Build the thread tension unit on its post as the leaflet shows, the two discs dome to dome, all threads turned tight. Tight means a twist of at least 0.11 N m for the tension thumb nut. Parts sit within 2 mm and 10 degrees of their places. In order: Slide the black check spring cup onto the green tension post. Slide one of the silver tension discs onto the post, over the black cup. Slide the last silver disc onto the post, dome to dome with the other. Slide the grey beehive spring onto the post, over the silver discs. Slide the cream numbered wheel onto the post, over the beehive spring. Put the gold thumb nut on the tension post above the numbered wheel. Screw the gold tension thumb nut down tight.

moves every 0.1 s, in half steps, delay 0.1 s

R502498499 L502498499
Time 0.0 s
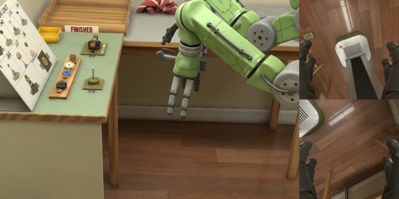C528 R535662649488599497416491553126t518426647i518574647m482574647r482426647e596633606 L529662551496600508532494595127t518574647i518426647m482426647r482574647e593628509

hold
hold
L503500498
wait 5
R501498495
R497500483497500502500t500506500i500494500m500494500r500506500 L503498494
R490500466493500504500t500512500i500489500m500489500r500511500 L505498488
R483500443489498504500t500511500i500489500m500489500r500511500 L508498477e509508492
R477500423485498506500t500509499i500489499m500489499r500511499e503500494 L512500468e515510487
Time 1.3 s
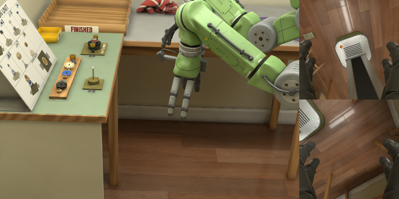C528 R532663642486599492416492553111t518437647i518564647m482564647r482436647e597633605 L530662549496600508532494595127t518574647i518426647m482426647r482574647e594628508

R473500412482498508500t500506500i500489500m500489500r500511500e505500493 L516500459e522506483
R470500407480498509500t500505500i500489500m500489500r500511500 L518498451
R469502405478498510500t500505500i500488500m500488500r500512500 L519500445
R468502403478498510500t500507500i500489498m500489498r500511498 L520500442
R468502403478498510500t500508500i500489494m500489494r500511494 L519500441
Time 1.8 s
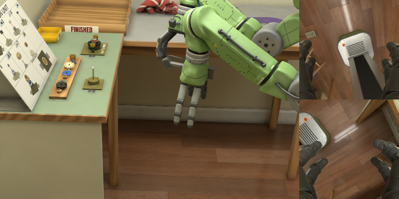C528 R524663617479595475415495553085t518446647i518547646m482547646r482453646e598639602 L534662536496600509532493595127t518574647i518426647m482426647r482574647e602629503

R467502406478498510500t500509500i500488488m500488488r500512488 L519500441
R467502406478498510500t500509498i500488486m500488486r500512486 L519500445
R467500406478498510500t500509494i500489489m500489489r500511489e495530496 L518500451e526502492
R469500409480498509500t500509491i500491495m500491495r500509495e502506496 L515500457e519510496
R471500417480500509500t500509487i500497498m500497498r500503498e504498495 L512500465e515508498
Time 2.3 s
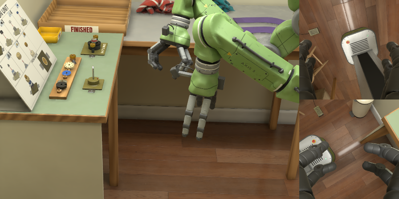C528 R515664592473587459415499552052t518461641i518529631m482529631r482471631e597648601 L538662523496600509532493595127t518574647i518426647m482426647r482574647e610629500

R479500434483500507500t500511490i500497500m500497500r500503500e505500497 L510500473e511502499
R486500455490500506500t500509493i500498500m500498500 L507500484
R492500477493500504500t500506499i500499500m500499500r500501500 L503500494
Rt500500502i500492497m500492497r500508497
Rt500502499i500499500m500499500r500501500
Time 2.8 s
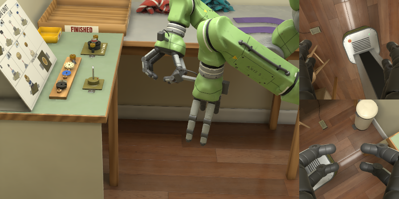C528 R512664581471582451415500552037t518472632i518525630m482525630r482475630e597648600 L540662519496600508532494595127t518574647i518426647m482426647r482574647e612630500

hold
hold
hold
R504498500i500501500m500501500 L504498500
hold
hold
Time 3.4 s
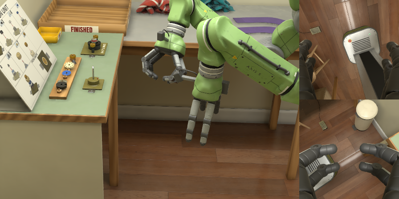C528 R512664582470582451415500552035t518474630i518525631m482525631r482475631e598648600 L540662519496600508532494595127t518574647i518426647m482426647r482574647e612629499

hold
B502498500
B506492500
B512483500
B519473500
B526464500
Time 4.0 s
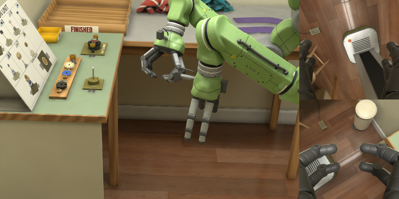C528 R509663585470582451415500552035t518474630i518525631m482525631r482475631e593648607 L537662522496600509532493595127t518574647i518426647m482426647r482574647e607630506

B531457500
B535452500
L498500501 B538448500
B540446500
B541445500
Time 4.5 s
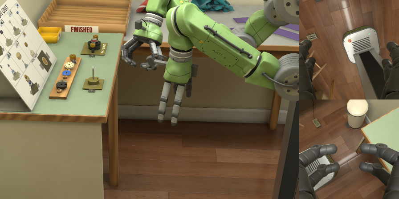C528 R488664613470582451415500552035t518474630i518525631m482525631r482475631e573648632 L516662550496600508532494595127t518574647i518426647m482426647r482574647e588629531

B539446500
B537448500
B535452500
B531458500
B526465500
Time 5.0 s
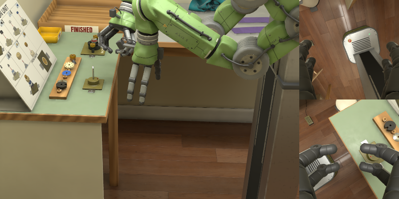C528 R469664637470582451415500552035t518474630i518525631m482525631r482475631e554648657 L497662574496600508532494595127t518574647i518426647m482426647r482574647e568629556

B520473500
B513482500
B506491500
hold
hold
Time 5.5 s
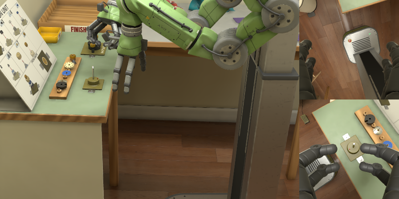C528 R461664648470582451415501552035t518474630i518525631m482525631r482475631e547648666 L489662585496600508532494595127t518574647i518426647m482426647r482574647e562629565

hold
hold
hold
hold
hold
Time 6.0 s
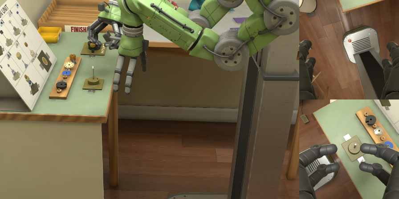C528 R462664647470582451415500552035t518474630i518525631m482525631r482475631e547648666 L490662584496600508532494595127t518574647i518426647m482426647r482574647e562629565

hold
hold
R488502491509494500500
R469508481519488496500
R445514469531480494500
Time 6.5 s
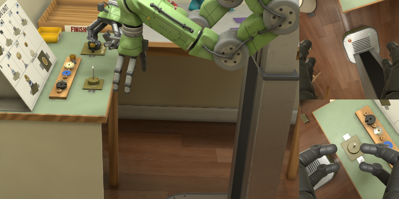C528 R460664646472584454413498549035t518474630i518525631m482525631r482475631e543647666 L490662584496600508532494595127t518574647i518426647m482426647r482574647e562629565

R431520459541474491500
R419522451548470491500
R415524447551468492500
R420534449550468490500
R429546453545470490500
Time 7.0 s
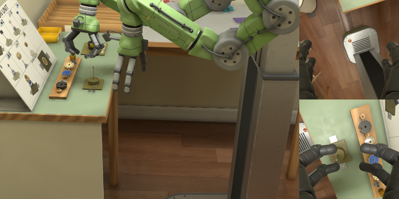C528 R440671635488598485403492524035t518474630i518525631m482525631r482475631e516636656 L489662584496600508532494595127t518574647i518426647m482426647r482574647e562629565

R442560462535476494500
R454566471527482494500
R470558483516488496500
R482542489510492497500
R494524497
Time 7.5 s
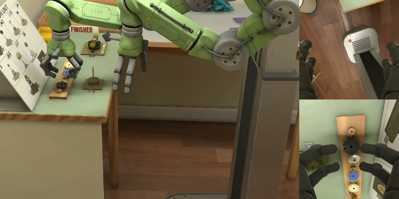C528 R428686627496599509400496504035t518474630i518525631m482525631r482475631e502632646 L489662584496600508532494595127t518574647i518426647m482426647r482574647e562629565

hold
hold
hold
hold
hold
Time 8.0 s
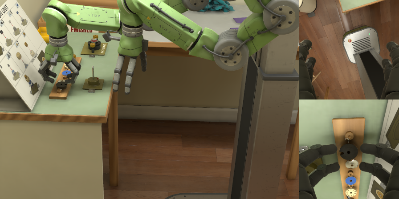C528 R427688627496599510400496503035t518474630i518525631m482525631r482475631e502632646 L490662584496600508532494595127t518574647i518426647m482426647r482574647e562629565

R501500502
hold
R501498502
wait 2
R502504503504494500500
R503508505506490499500
R505512504510486497500
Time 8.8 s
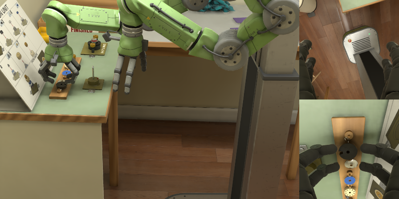C528 R427689628496599513400496500035t518474630i518525631m482525631r482475631e502632646 L490662584496600508532494595127t518574647i518426647m482426647r482574647e562629565

R506516506511484496500
R504518507510486497500
R503516505506490499500
R502516503
R503518505
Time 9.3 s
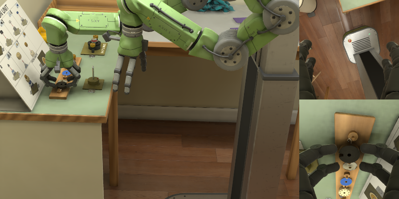C528 R428694629497598519401499489035t518474630i518525631m482525631r482475631e502632645 L490662584496600508532494595127t518574647i518426647m482426647r482574647e562629565

R502512503
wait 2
Rt500503500i500497500m500497500r500503500
Rt500505500i500495500m500495500r500505500
Rt500505500r500505500
Ri500495500m500495500r500505500
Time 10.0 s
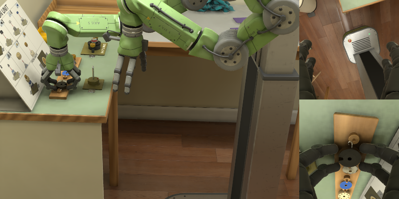C528 R428695629497598519401499489029t518478630i518522631m482522631r482478631e502633645 L490662584496600508532494595127t518574647i518426647m482426647r482574647e562629565

Rt500502500i500495500m500495500r500504500
Rt500502500
Rt500503500i500499500m500498500
Rt500499500i500498499m500499499r500502499
Rt500501499i500495498m500496498r500505498
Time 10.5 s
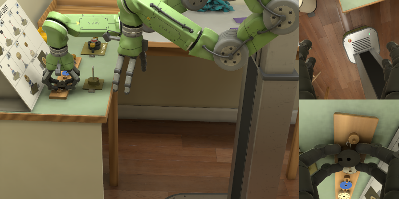C528 R428695629497598519401499489022t518481631i518519631m482517631r482482631e502633645 L490662584496600508532494595127t518574647i518426647m482426647r482574647e562629565

hold
Rt500503499m500496499
hold
Rm500498500
hold
hold
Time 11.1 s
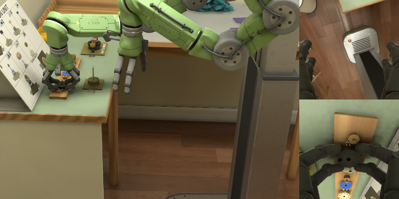C528 R428695629497598519401499489021t518481630i518517630m482516630r482483630e502633645 L490662584496600508532494595127t518574647i518426647m482426647r482574647e562629565

R502486499
R502472496t500501499r500503499
R502458496498500501500
R503448498497502499500
R509430504495504499500
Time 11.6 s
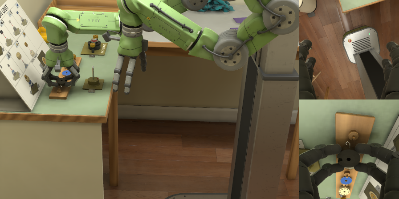C528 R428689629497598518401499489021t518480630i518517630m482516630r482483630e502631645 L490662584496600508532494595127t518574647i518426647m482426647r482574647e562629565

R519422510490504499500
R549440525487506498500
R576466540485508497500
R591488547485508497500t500502499r500504498
R591496547487506498500
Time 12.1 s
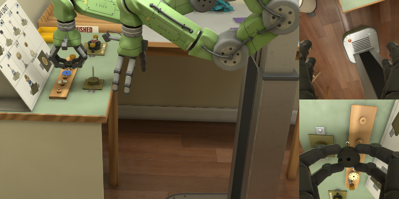C528 R439675634498600508400498495021t518480630i518517630m482516630r482483630e514632653 L490662584496600508532493595127t518574647i518426647m482426647r482574647e562629565

R577502539489506497500
R557506527491506496500i500495498m500497499r500504499
R534516515e533498513 Le498502501
R516520507
R506514503t500501500i500497499m500499499r500503499
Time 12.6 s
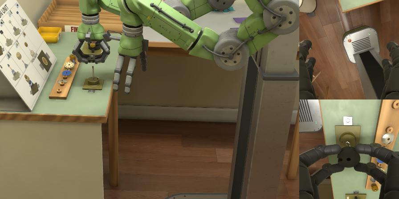C528 R454677642500600500400500499021t518481630i518517630m482515630r482484630e527635658 L490662584496600508532494595127t518574647i518426647m482426647r482574647e562630565

hold
hold
hold
hold
R502504499503504498500
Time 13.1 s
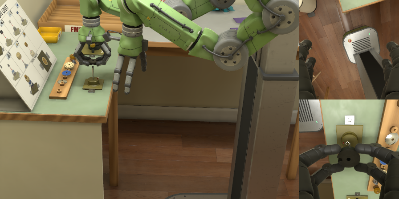C528 R454678642500600500400500499021t518480630i518517631m482516630r482484631e527635658 L490662584496600508532494595127t518574647i518426647m482426647r482574647e562630565

R499510498508508498500
R499508498508508498500
R500504500
R503502501500500500500
R503502501
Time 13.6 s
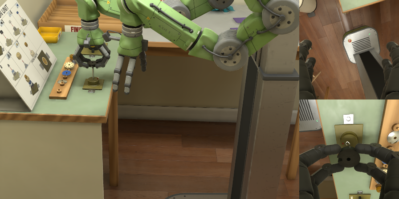C528 R454680642502600505400502503021t518480630i518517631m482516630r482484631e526635658 L489662584496600508532494595127t518574647i518426647m482426647r482574647e562630565

R502502499
hold
hold
R502500503
R504500502
R504500500
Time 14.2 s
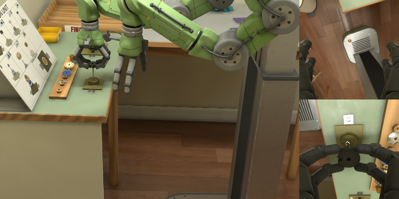C528 R454681642502600504400501503021t518480630i518517631m482516630r482484631e526636658 L490662584496600508532494595127t518574647i518426647m482426647r482574647e562630565

R503506498
R502512499
R502512499
R503508498
R503506501t500503499i500496499m500499501
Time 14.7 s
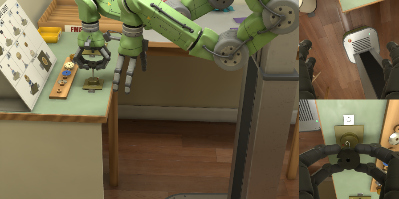C528 R454682642501600504400501503021t518480630i518517630m482515629r482484630e526637658 L490662584496600508532494595127t518574647i518426647m482426647r482574647e562630565

R502506503m500498500r500503499
R501506502i500495498
R501506497
R500506500i500496499r500503500
R500506504m500499501
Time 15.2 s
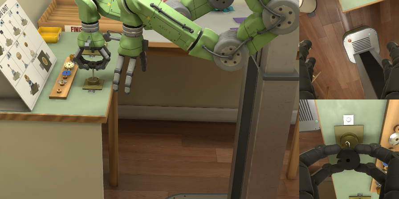C528 R454682642501600504400501503020t518481630i518516629m482515629r482484629e526637658 L490662584496600508532494595127t518574647i518426647m482426647r482574647e562630565

R502508503
R503510501
Rt500502499i500497499m500499500r500502500
Rt500501499m500499499
R503498498i500498499m500500499r500501499
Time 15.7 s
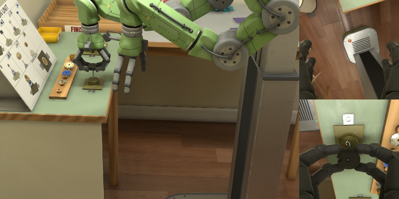C528 R454684642502600504400501503021t518481630i518517630m482515631r482484631e526637658 L489662584496600508532494595127t518574647i518426647m482426647r482574647e562630565

hold
R502500499t500501500r500500499
R502510499
R502522499i500496499m500498499r500502500
R503530498t500502499
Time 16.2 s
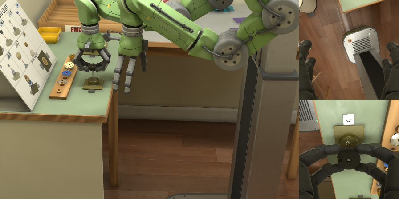C528 R454686642502600504400502503021t518481630i518517630m482516630r482484630e526639658 L490662584496600508532494595127t518574647i518426647m482426647r482574647e562630565

R502532496i500495498m500497499r500503499
R502532496
R503528498i500497499m500498499r500502499
R503518498t500501500i500499500m500499500r500501500
Rt500499500i500501500m500501500r500499500
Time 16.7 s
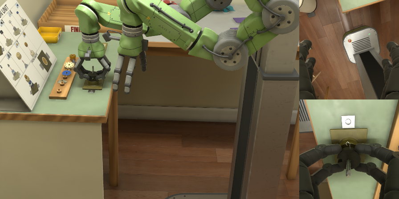C528 R454693642502600504400502503020t518481630i518517630m482516630r482484630e527642658 L490662584496600508532494595127t518574647i518426647m482426647r482574647e562630565

Rt500498500i500501500m500502500r500498500
Rt500497500i500502500m500503500r500498500
Rt500497500i500503500m500503499r500497500
Rt500495500i500506500m500507499r500492500
Ri500507500m500509499r500491500
